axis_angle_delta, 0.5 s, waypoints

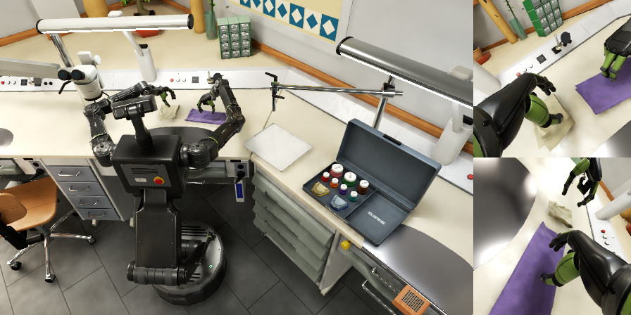R 604 -149 55, 0 3 -100, 18 98 3, 61, tips 15 9 124, 24 85 125, 6 85 125, -10 40 66, -21 39 59. L 621 72 115, 7 -29 -96, -96 24 -14, 52, tips 15 -14 125, 24 -80 126, 6 -81 125, -10 -40 66, -22 -39 59. Base. Camera -938 -536 1235, 69 10 -71, 8 -99 -6

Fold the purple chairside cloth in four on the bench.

right position: 0.2 0.2 -0.9; rotation: 0.02 0.10 1.00 0.5; gripper: 6.2; thumb: 0.0 0.0 0.0; middle: 0.0 0.0 0.0; ring: 0.0 0.0 0.0; little: 0.0 0.0 0.0
left position: 0.1 -0.1 0.0; thumb: 0.0 0.0 0.0; index: 0.0 0.0 0.0; middle: 0.0 0.0 0.0; ring: 0.0 0.0 0.0; little: 0.0 0.0 0.0
base: 0.0 0.0 0.0
